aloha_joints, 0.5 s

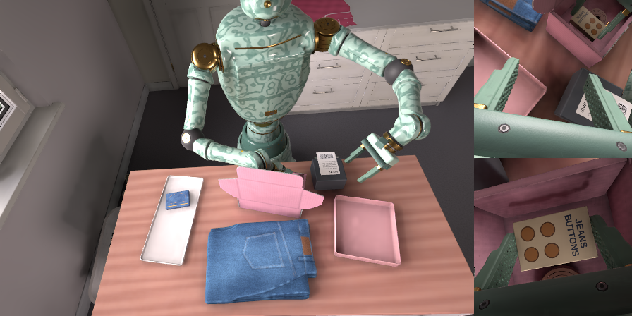R joints 54 27 -60 94 -142 74 -32, 527 -33 69, 24 51 -82, 90 -44 -1, 77. L joints 85 41 -73 74 -91 85 -83, 593 167 235, 6 -67 -74, -100 -9 1, 71. Torso joints 314. Base. Camera 1026 -255 1038, -59 5 -81, 20 97 -9
[1.492, 0.723, -1.268, 1.290, -1.590, 1.489, -1.447, 0.65, 0.943, 0.467, -1.052, 1.637, -2.481, 1.300, -0.558, 0.70, 0.314, 0.000, 0.000, 0.000]

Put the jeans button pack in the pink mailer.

[1.492, 0.723, -1.268, 1.289, -1.590, 1.490, -1.447, 0.65, 0.871, 0.437, -1.063, 1.537, -2.478, 1.186, -0.595, 0.68, 0.314, 0.000, 0.000, 0.000]
